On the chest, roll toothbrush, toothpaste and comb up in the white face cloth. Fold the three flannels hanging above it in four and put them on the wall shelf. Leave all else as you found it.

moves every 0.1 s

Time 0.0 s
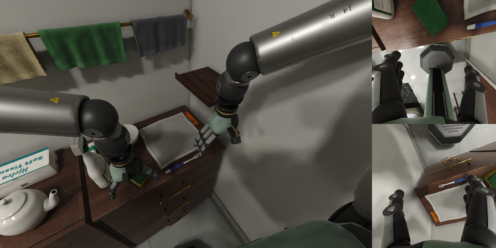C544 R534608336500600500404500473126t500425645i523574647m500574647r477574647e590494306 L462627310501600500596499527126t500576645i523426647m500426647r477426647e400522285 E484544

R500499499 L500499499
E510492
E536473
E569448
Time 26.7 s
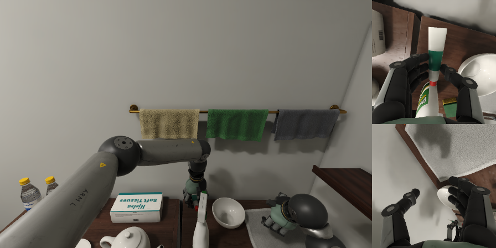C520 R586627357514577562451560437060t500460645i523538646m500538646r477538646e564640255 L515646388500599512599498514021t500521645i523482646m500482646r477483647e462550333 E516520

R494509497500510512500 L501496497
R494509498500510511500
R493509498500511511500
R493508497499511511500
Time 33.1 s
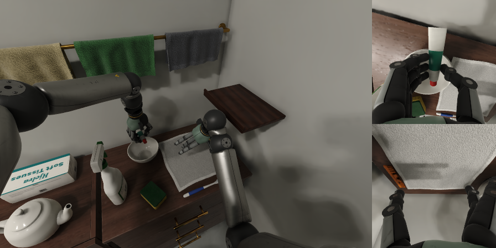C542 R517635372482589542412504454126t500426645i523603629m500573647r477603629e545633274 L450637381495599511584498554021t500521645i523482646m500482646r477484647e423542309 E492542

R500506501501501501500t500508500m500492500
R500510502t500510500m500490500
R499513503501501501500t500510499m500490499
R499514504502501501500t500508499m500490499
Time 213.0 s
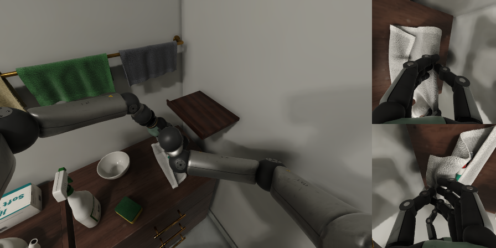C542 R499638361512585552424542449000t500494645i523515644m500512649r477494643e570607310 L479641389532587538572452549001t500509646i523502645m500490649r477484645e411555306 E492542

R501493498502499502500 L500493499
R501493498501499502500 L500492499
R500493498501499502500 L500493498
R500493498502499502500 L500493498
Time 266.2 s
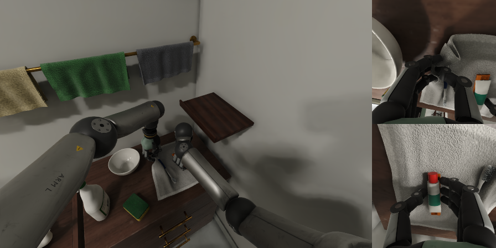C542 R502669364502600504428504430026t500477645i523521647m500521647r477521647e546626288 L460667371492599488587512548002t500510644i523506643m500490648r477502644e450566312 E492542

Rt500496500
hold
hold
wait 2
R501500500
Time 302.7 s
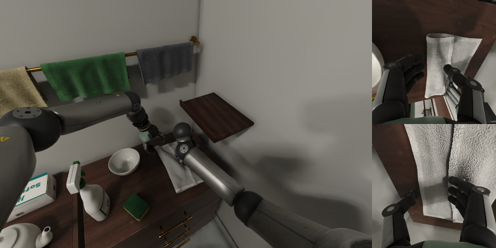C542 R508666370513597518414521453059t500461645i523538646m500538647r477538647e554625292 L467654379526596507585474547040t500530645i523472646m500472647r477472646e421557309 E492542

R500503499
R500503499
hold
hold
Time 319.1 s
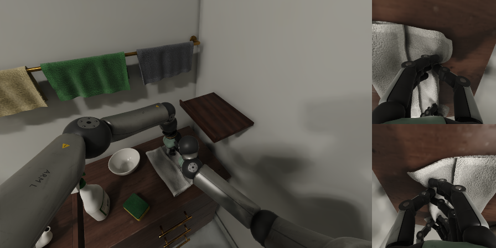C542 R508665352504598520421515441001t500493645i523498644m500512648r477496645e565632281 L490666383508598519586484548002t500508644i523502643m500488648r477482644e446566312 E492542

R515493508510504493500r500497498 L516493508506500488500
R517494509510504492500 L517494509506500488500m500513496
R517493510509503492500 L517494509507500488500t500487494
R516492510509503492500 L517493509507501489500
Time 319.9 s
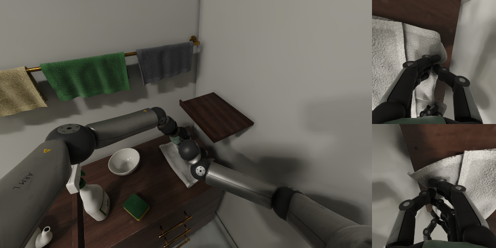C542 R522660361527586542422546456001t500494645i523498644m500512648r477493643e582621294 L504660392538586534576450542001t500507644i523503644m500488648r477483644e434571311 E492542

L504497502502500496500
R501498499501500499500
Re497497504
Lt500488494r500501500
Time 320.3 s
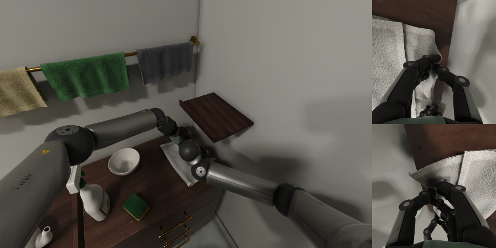C542 R523659362529585544423548458001t500494645i523498644m500512648r477493643e583619296 L505660393541584536574447541001t500506644i523504644m500487649r477483644e434572310 E492542

Lm500516494
hold
hold
R499500499 L500499499
R498500498 Li500501499
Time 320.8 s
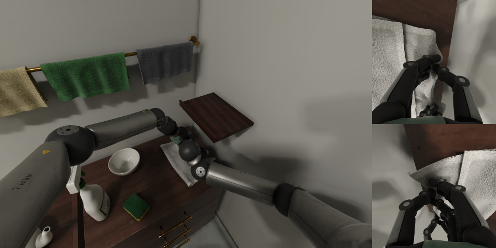C542 R523660362529585544423548458001t500494645i523498644m500512648r477493643e583619296 L506660393541584536574447541001t500506644i523504644m500487649r477484644e434572310 E492542

L501499499
L500499499i500501500
hold
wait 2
R499497499 L499497498
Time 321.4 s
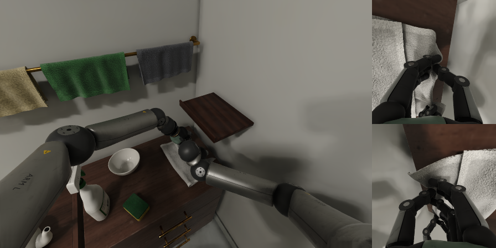C542 R523660362529585544423548458001t500494645i523498644m500512648r477493643e583619296 L506660393540584536574447541001t500506644i523505643m500487649r477484644e434572310 E492542

R499494499 L499494498
R498491498501499501500 L498491498
R498489497502499502500 L498489497
R497489497502499502500 L497488497500500501500
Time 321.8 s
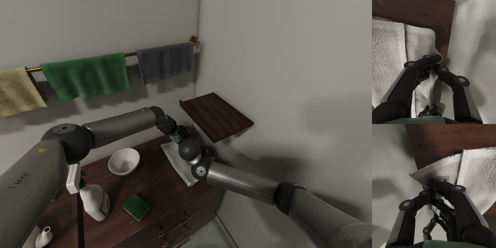C542 R523657361527585545423548457001t500494645i523498644m500512648r477493643e584618296 L505657393541584536574447541001t500506644i523505643m500487649r477484644e432570310 E492542

R496489497501499503500 L496488497
R496489497501499503500 L495490496500500501500
R495490496501499503500 L494491496499500502500
R496492497 L495492497
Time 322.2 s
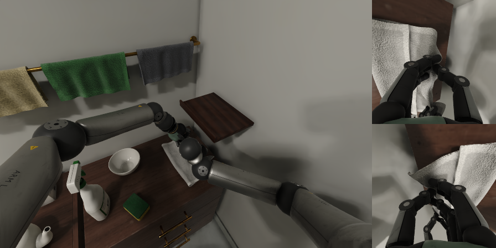C542 R521652360523585547422545457001t500494645i523498644m500512648r477493643e585618297 L503653392539585535575449541001t500506644i523505643m500487649r477484644e430567311 E492542

R498495498500500501500 L498495498499500501500
R499497499500500501500 L499498498
hold
hold
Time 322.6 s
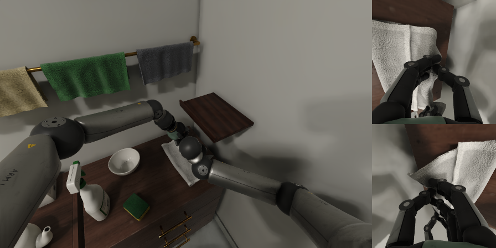C542 R520651360522586547421544457001t500494645i523498644m500512648r477493643e584618297 L502651391538586535576450542001t500506644i523505643m500487649r477484644e430566311 E492542

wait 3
R500499499
hold
R499497498 L499497498
R498495498501499501500 L498495497500500501500
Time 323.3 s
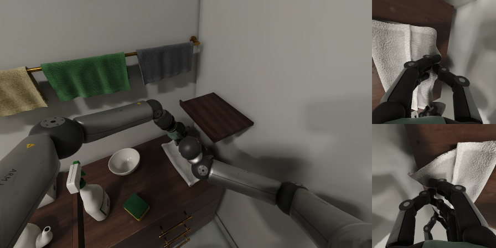C542 R519650360521585547421544457001t500494645i523498644m500512648r477493643e584618297 L502651391538586535576450542001t500506644i523505643m500487649r477484644e429565311 E492542

R497492498501499502500 L497493497
R497492497501499502500 L496491497499500501500
R497491496501499503500 L496490497499500502500
R497490497 L496490497t500488494
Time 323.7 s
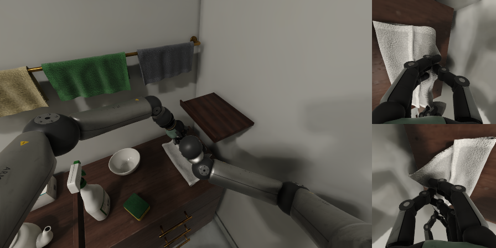C542 R518647359518585549421542456001t500494645i523498644m500512648r477493643e585618297 L501648390536587534577452542001t500506644i523505643m500487649r477484644e428563311 E492542

R498492497501500502500m500487495 L497492498499500501500
R498493499 L499494498
R501496501501500501500
L501499500
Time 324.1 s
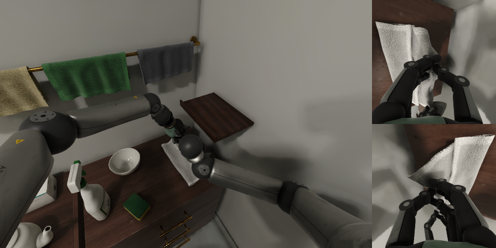C542 R517645358516585550420541456001t500494645i523498644m500513648r477493643e585617298 L499645390535587533577453542001t500506644i523505643m500487649r477484644e428561311 E492542

hold
R502500500
hold
hold
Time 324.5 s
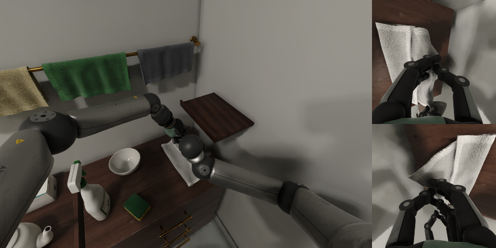C542 R517645358516585550420541456001t500494645i523498644m500513648r477493643e586617298 L499645390535587533577453542001t500506644i523505643m500487649r477484644e428561311 E492542

L503500500
L504500500
hold
hold
L502499500
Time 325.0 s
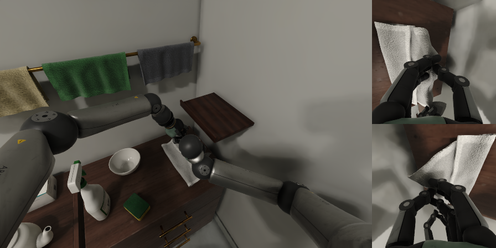C542 R517645358516585550420541456001t500494645i523498644m500513648r477493643e586617298 L500645390535587533577453542001t500506644i523505643m500487649r477484644e428561311 E492542

hold
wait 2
R501499499499500502500 L499499498500500501500
R499498498497500504500 L496498497500500502500
R494497495496500505500 L492497494499500502500
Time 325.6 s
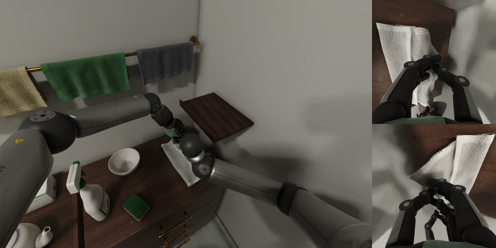C542 R516645358513587548419537455001t500494645i523498644m500513648r477493643e583619295 L498645389534588533578454543001t500506644i523505643m500487649r477484644e426560311 E492542

R489497492496500506500 L488497491498500503500
R486498491495501505500 L485498490498500503500
R486501491495501504500e485505498 L485499491499500503500
R486501492497500504500 L486501492498500503500t500488494
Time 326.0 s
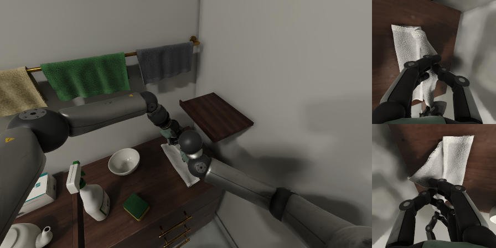C542 R511645355508590542416528454001t500494644i523498644m500513648r477493643e578622294 L494645386531590531580458544001t500506644i523505643m500487649r477484644e423559310 E492542

R488502493497500503500 L488501492498500503500
R490502494497501502500 L491501493499500503500
R493501495 L493501495499500502500
hold
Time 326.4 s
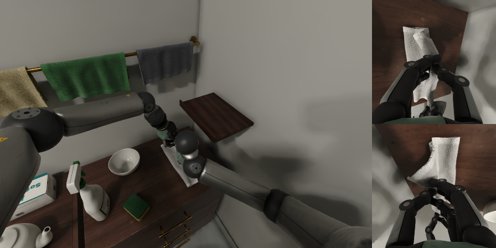C542 R506646352504593538414523453001t500494644i523498644m500513648r477493643e575623293 L488646384527592529581463544001t500506644i523505643m500487649r477484644e421558310 E492542

R499499498 L499500498
hold
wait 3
L499498499
L498498498
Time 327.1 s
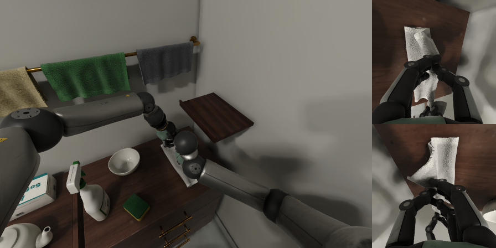C542 R506646352504592538414523453001t500494644i523498644m500513648r477493643e575623293 L488646383527592528581463545001t500506644i523505643m500487649r477484644e421558309 E492542

hold
hold
hold
hold
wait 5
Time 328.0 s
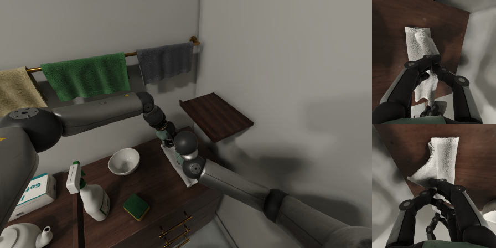C542 R506646352504592538414523453001t500494644i523498644m500513648r477493643e575623293 L488646383527592528581463545001t500506644i523505643m500487649r477484644e421558309 E492542

R497500497500501501500 L497500497500498500500
R494501495501503502500 L494501495500496501500
R490504493502506502500 L489503494499494502500
R488505492503508502500 L487505492499492502500
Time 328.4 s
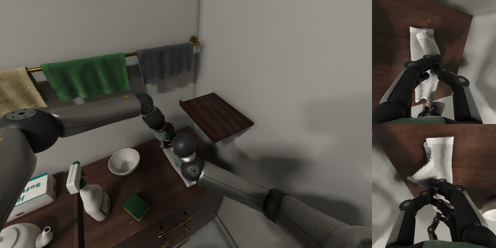C542 R504647351504592539413522457001t500494644i523498644m500513648r477493643e574623294 L486647382524592529580464548001t500506644i523505643m500487649r477484644e419558309 E492542

R487507491502509502500 L487507491499491502500
R487508491501509501500 L487508492498490502500
R487509492500509501500 L486509492498490502500
R487510493500510501500 L487510493498491502500
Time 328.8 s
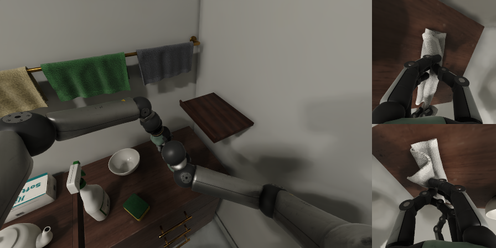C542 R498651347508591540407521471001t500494644i523498644m500513648r477493643e571621297 L479651379517594530572468561001t500505644i523505643m500487649r477484644e416560308 E492542

R488512492499510500500 L489512493498491502500
R490513493499509500500 L490513493497491502500
R491514494498509500500 L492514494497491501500
R492514494498510500500 L493514496497491501500
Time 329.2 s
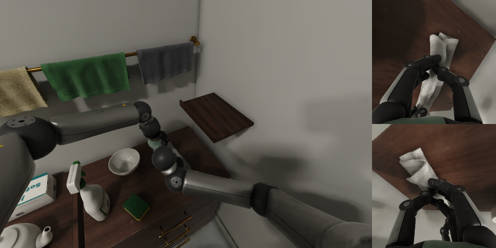C542 R493657345514592537403521485001t500495644i523498644m500513648r477493643e565621298 L474657376510596527564472572001t500505643i523505643m500487649r477484644e417563308 E492542

R493514494498509500500 L493514496497491502500
R495514495498508500500 L494514496497492502500
R497511496499506500500 L496511498498494501500
R498508498499505500500e491500499 L498508498499496500500
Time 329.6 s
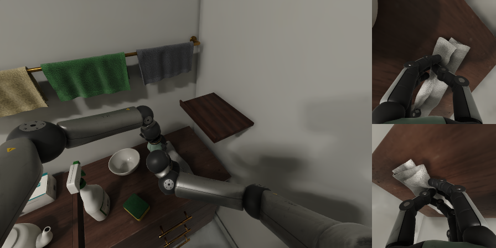C542 R491663343519593533402521496001t500495644i523498644m500513648r477493643e560622296 L472663375506597524556477580001t500505643i523505643m500487649r477484644e420566308 E492542

R499504499 L499504498
L500501499500499500500
L500499499
hold
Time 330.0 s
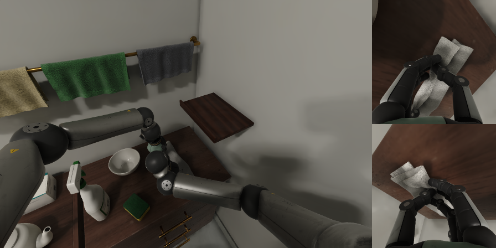C542 R490664343520593531402521499001t500495644i523498644m500513648r477493643e558622297 L471665375505597524554477581001t500505643i523505643m500487649r477484644e420567308 E492542

hold
hold
hold
R501499499
hold
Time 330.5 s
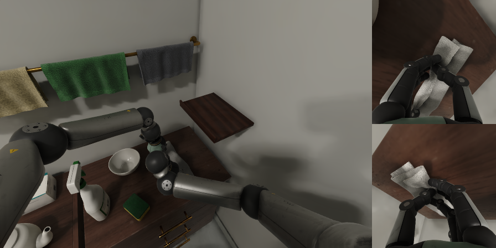C542 R491664343519593531402521498001t500495644i523498644m500513648r477493643e559622297 L471665375505597524554477581001t500505643i523505643m500487649r477484644e420567308 E492542

hold
hold
R500500499m500487495 L499500498
R499501498500500501500t500505496i500505500m500492496r500507501 L498500498499500500500t500496497i500493501m500511495r500499501
R498501497t500491499i500517502m500502498r500520503 L498501498499500501500t500509500i500482503m500499497r500496502
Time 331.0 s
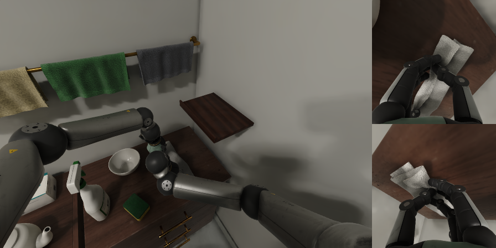C542 R490665343519593531402520498001t500495644i523498644m500513648r477494643e558622296 L471665375505597523554478581001t500505643i523504644m500487649r477483645e420567308 E492542

R497501497t500482501i500521502m500509498r500525503 L498501498t500518501i500474503m500491497r500494502
R498501498500500501500t500480501i500521502m500510499r500518502 L497501498t500520502i500479502m500490498
R498501497t500486501r500514501 L497501498499500500500i500487501
R497500497500500501500 L497500497t500507500
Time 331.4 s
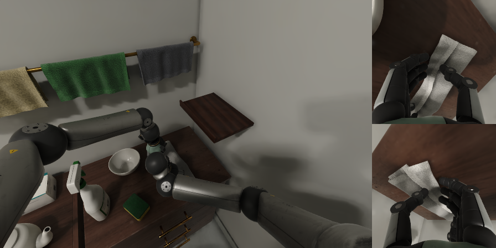C542 R489666342518593531402519498027t500477645i523521646m500522646r477518646e558623295 L469666374504597522554479582027t500523645i523480646m500478646r477478646e420568308 E492542

R497499497500499501500t500498500i500502500m500501500 L497500497499501501500t500502500m500499500
R498499496500499501500 L496500498499501502500
R498500496500499501500r500501500 L497499498498501501500i500499500
R498500497499499502500 L497499498498501501500
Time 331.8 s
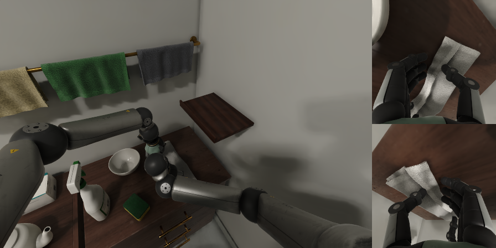C542 R488666341516594531402518497030t500475645i523523646m500523646r477522646e558623295 L468666374503598520555482581030t500525645i523478647m500477646r477478647e420567308 E492542

R497500497 L497499498499501501500
R497500497500499501500 L497500498499501501500
R498499497500499501500 L496500498499501501500
R499499498
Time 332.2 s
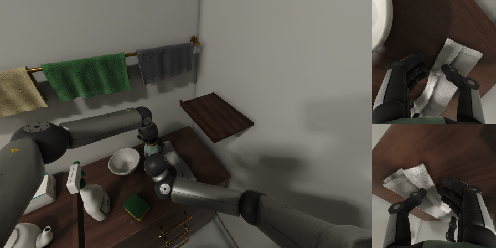C542 R486666340514594530401516496030t500475645i523523646m500523646r477523647e557624293 L466667373502598518557484581030t500525645i523477647m500477646r477478647e420567308 E492542

hold
hold
hold
hold
R498499497500498501500 L498498498498502501500
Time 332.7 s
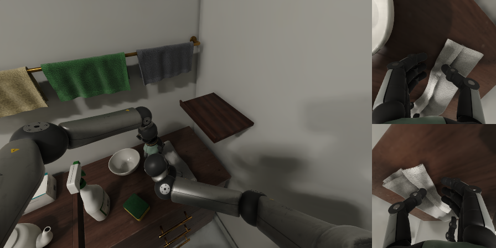C542 R486666340513594530401515495030t500475645i523523646m500523646r477523647e557624293 L466667373502598518557485581030t500525645i523477647m500477646r477478647e420567308 E492542

R496499495500496502500 L496498497497504502500
R495498494500495502500 L495498497497505503500
R495498495500495502500 L495498497497505503500
R494499495500496502500 L495498497497504502500
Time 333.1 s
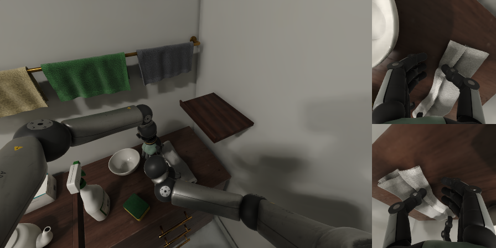C542 R484666338508595531401512488030t500475645i523523646m500523646r477523647e557626291 L463666372499599513563491577030t500525645i523477647m500477646r477478647e422566309 E492542

R494498495500496502500 L495498497498504502500
R496493496500495502500 L496493497499505502500
R499488497501494501500 L498488497499506501500
R500486498501494500500 L499485498500506500500
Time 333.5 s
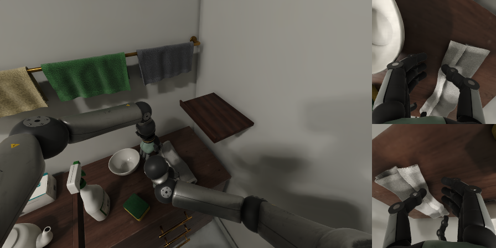C542 R482663337504595532403511480030t500475645i523523646m500523646r477523647e558627290 L462663371498599511569493572030t500525645i523477647m500477646r477478647e422563309 E492542

R499485498501494499500 L499486498500505500500
R499485498502494499500 L499486498500505500500
R499485498502494500500e501496507 L499486498500506500500
R499485498501494500500 L499486498500506500500
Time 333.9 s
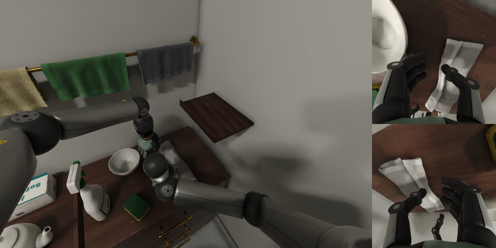C542 R481656336501594534405512471030t500475645i523523646m500523646r477523647e559625292 L461657371500599512575493565030t500525645i523477647m500477646r477478647e419559309 E492542

R499486499501495500500 L499486498500505500500
R500492499501497500500 L499492498500503500500
hold
hold
L501499499
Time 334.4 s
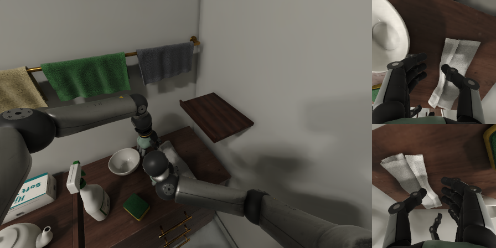C542 R481654336500594535406512468030t500475645i523523646m500523646r477523647e559624294 L461654371500599512578493562030t500525645i523477647m500477646r477478647e418557308 E492542

hold
hold
R508499503500498498500t500496500i500504500m500504500r500505500 L507500505501502498500t500504500i500496500m500496500r500496500
R516499507500497496500t500492500i500508500m500507500r500508500 L514500510502504496500t500507500i500493500m500493500r500492500
R519500509501496495500t500489500i500511500m500510500r500511500 L517501512503505495500t500510500i500490500m500490500r500489500
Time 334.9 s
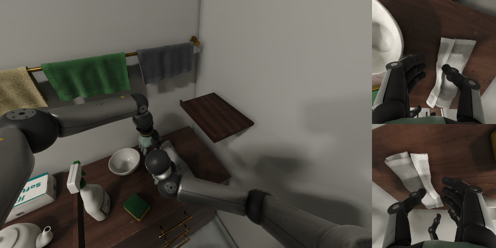C542 R484654338502594535407515466036t500472645i523526646m500526646r477526647e562624294 L464654374503599513579490560036t500527645i523474647m500474647r477474647e420558309 E492542

R519500509501496495500t500488500i500511500m500511500r500511500 L517501512503505495500t500512500i500489500m500489500r500489500
R519500509501496496500t500488500i500511500m500512500r500512500 L516501512503504495500t500512500i500488500m500488500r500488500
R518500508501496496500t500489500i500510500m500510500r500510500 L516501511503504495500t500511500i500489500m500489500r500490500
R519500509501496495500t500493500 L516501511503505494500m500493500r500493500
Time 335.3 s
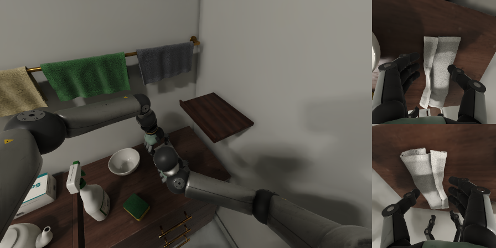C542 R492654342506593536411522460062t500459645i523539646m500539647r477540647e567624294 L471655379512598516582481554062t500540645i523461647m500461647r477461647e422560310 E492542

R519499509500496495500 L516500512504505494500
R518500509500496495500e509498501 L515501512504504495500
R517501508501496495500m500501500e509497502 L515502511503504495500
R511504505500498496500 L510504507502503496500
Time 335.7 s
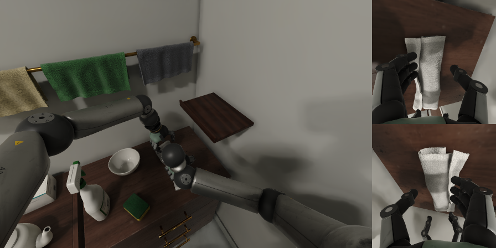C542 R500655347511592537416529454069t500456645i523543646m500542646r477543647e572623294 L478656385521596520584472547069t500544645i523457647m500457647r477458647e426562310 E492542

R505507502 L505507502502501497500
R501508500499500498500 L501510499
R501509500499501497500 L501510499501500498500
R502509500499501497500 L502510499501500498500
